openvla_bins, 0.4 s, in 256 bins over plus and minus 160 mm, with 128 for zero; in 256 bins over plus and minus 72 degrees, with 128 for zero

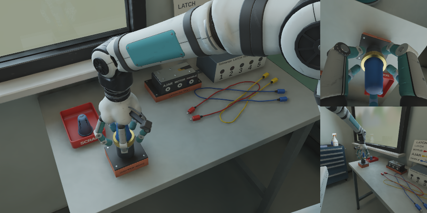R -98 80 785, 0 73 69, -98 -12 13, 67, tips 0 -42 146, 40 -13 147, 24 33 146, -24 33 147, -39 -13 146. Base. Camera 702, 0 -73 -69

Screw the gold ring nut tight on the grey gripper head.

128 128 128 128 70 73 107 128 128 128 128 128 128 128 128 128 128 128 128 128 128 128 128 128 128
